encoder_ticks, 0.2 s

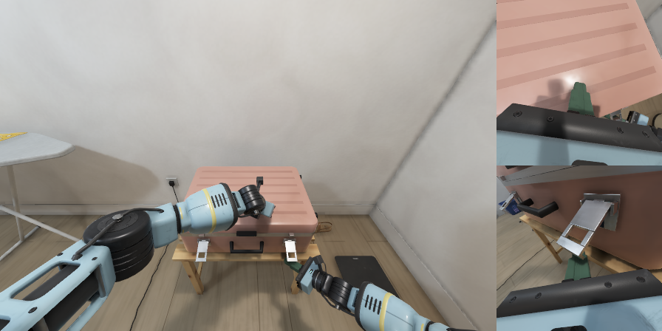R joints 61 35 -78 63 -151 -20 19, 547 -165 51, 64 66 -38, 72 -70 0, 0. L joints 101 2 -93 59 -128 48 42, 669 -62 236, 51 -27 -82, -48 -88 0, 0. Torso joints 361. Base. Head 0 35. Camera 217 0 778, 81 0 -58, 0 -100 0
2740,2444,1160,2768,330,1820,2263,0,3200,2074,989,2723,588,2600,2525,0,361,0,0,2048,2048,2452

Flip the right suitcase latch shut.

2738,2450,1163,2778,331,1825,2260,0,3194,2067,987,2707,593,2594,2516,0,360,0,0,2048,2047,2450
